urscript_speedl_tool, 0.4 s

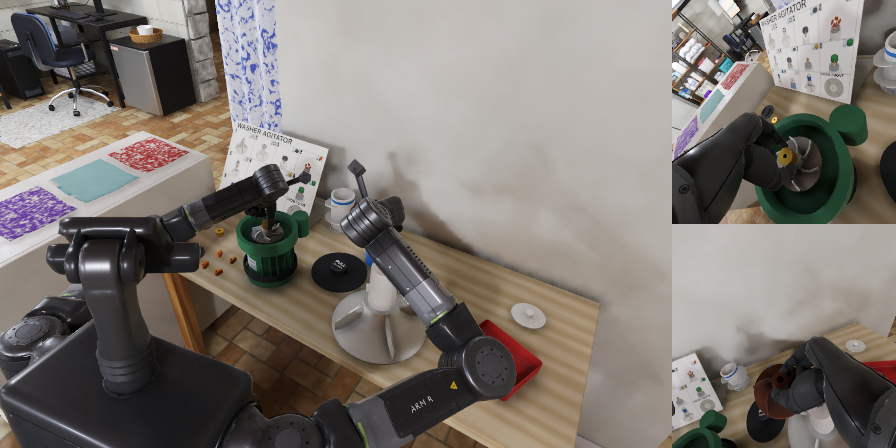R 91 562 791, -32 62 72, 91 0 40, 11, tips 15 28 124, 15 64 125, 7 45 63, -10 43 56, -22 42 51. L -185 731 966, 1 100 1, 50 1 -87, 12, tips 15 -28 124, 16 -66 125, 6 -43 73, -10 -40 65, -21 -39 59. Base. Camera 928, 1 61 80, 100 -2 0

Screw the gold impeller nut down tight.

speedl(in_tool([0.000, -0.001, 0.000, 0.00, 0.00, 0.00]), a=5) # right
rq_move(255) # right
set_thumb([0.000, 0.000, 0.000]) # right
set_index([0.000, 0.000, 0.000]) # right
set_middle([0.000, 0.000, 0.000]) # right
set_ring([0.000, 0.000, 0.000]) # right
set_little([0.000, 0.000, 0.000]) # right
speedl(in_tool([-0.001, 0.000, -0.001, 0.00, 0.00, -0.23]), a=5) # left
rq_move(200) # left
set_thumb([0.000, 0.026, 0.005]) # left
set_index([-0.003, -0.020, 0.005]) # left
set_middle([-0.001, 0.001, 0.002]) # left
set_ring([0.000, 0.000, 0.004]) # left
set_little([0.000, 0.001, 0.003]) # left
set_base([0.000, 0.000, 0.000])
